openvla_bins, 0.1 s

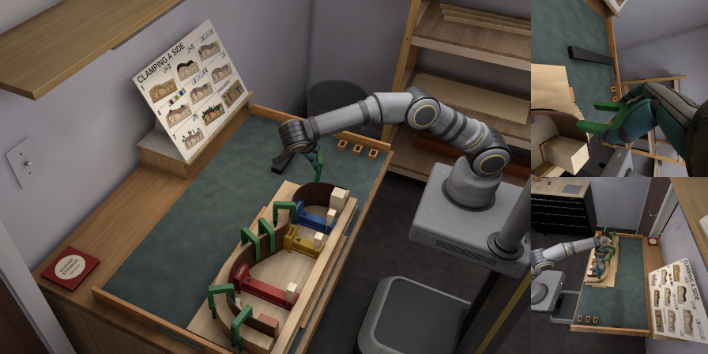R 146 -49 1361, 46 64 61, 4 -70 71, 39, tips 14 5 105, 13 76 105, 5 38 53. Base. Camera 1105, 1 -72 -69

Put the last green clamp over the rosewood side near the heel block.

128 129 129 128 128 128 75 128 128 128 128 128 128 128 128 128 128 128 128
